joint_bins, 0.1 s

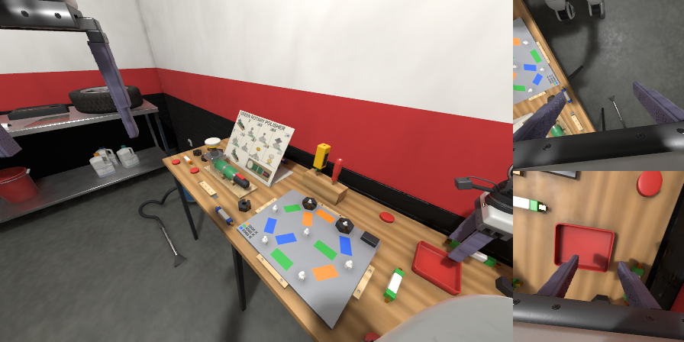R joints 113 123 -104 90 -102 95 -52, 155 -687 85, 1 0 -100, 33 -94 0, 74. L joints 146 7 -129 60 -31 101 -142, 467 95 450, 0 0 -100, 0 100 0, 128. Torso joints 398. Base. Head -26 34. Camera 149 -38 546, 74 -36 -56, -43 -90 0

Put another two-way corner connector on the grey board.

126 131 132 120 127 129 131 148 128 128 128 127 128 128 128 255 128 128 128 128 128 128
